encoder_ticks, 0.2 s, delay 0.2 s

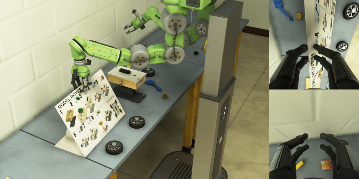R joints 15 -13 50 75 28 -74 102, 649 -320 258, 76 -9 -64, -12 -99 0, 32, tips 18 -24 146, 18 24 147, -18 25 147, -18 -24 146. L joints 35 -3 75 39 57 -144 22, 458 463 250, 0 0 -100, -100 -1 0, 0, tips 18 5 145, 18 -11 147, -18 -10 147, -18 7 145. Torso joints 828. Base. Camera -632 1773 1293, 43 -73 -53, -86 -51 0
2218,1901,2618,2904,2365,1205,3209,32,18,-24,146,18,24,147,-18,25,147,-18,-24,146,2448,2014,2901,2489,2691,415,2301,0,18,5,145,18,-11,147,-18,-10,147,-18,7,145,828,0,0,2048

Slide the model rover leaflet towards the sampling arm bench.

2218,1900,2618,2904,2365,1205,3209,32,18,-24,147,18,25,147,-18,25,147,-18,-25,147,2538,2181,2773,2419,2649,472,2233,0,19,-2,141,18,1,142,-18,2,142,-18,-9,136,828,0,0,2048
